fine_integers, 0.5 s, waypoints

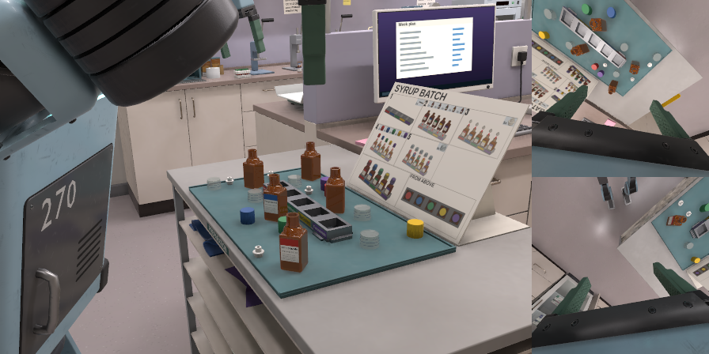R 426 -75 400, 0 0 -100, 0 100 0, 110. L 257 602 373, 20 7 -98, -78 61 -12, 110. Base. Camera 425 -631 457, -10 95 -31, 100 9 -5
42572,-7487,39960,-16,-31399,-10,11000,25697,60204,37339,-12979,26214,-382,11000,0,0,0

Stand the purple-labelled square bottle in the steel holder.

42544,-7480,40051,-13,-31413,-4,11000,24665,65481,23196,-14469,27230,-489,11000,5,-2,-2
